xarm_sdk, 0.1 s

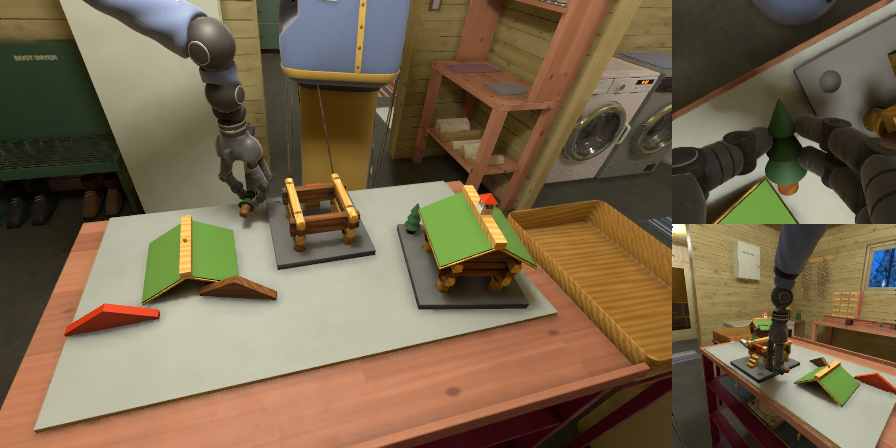R 577 -223 87, -5 7 -100, 26 96 5, 20, tips 0 -21 177, 15 18 178, -15 24 178. Base. Camera 1296 -6 617, -76 1 -65, -2 100 5
arm.set_servo_cartesian([576.9, -222.7, 87.1, 177.1, -3.9, 165.0])
arm.set_gripper_position(109)
arm.move_thumb(0.0, -21.1, 176.5)
arm.move_index(15.2, 18.2, 178.0)
arm.move_middle(-15.2, 23.9, 177.8)
base.move(0.0, 0.0, 0.0)

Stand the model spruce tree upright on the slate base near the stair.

arm.set_servo_cartesian([575.6, -219.6, 90.9, 178.7, -10.7, 158.3])
arm.set_gripper_position(26)
arm.move_thumb(0.0, -15.1, 174.5)
arm.move_index(15.2, 12.4, 176.1)
arm.move_middle(-15.2, 19.0, 176.0)
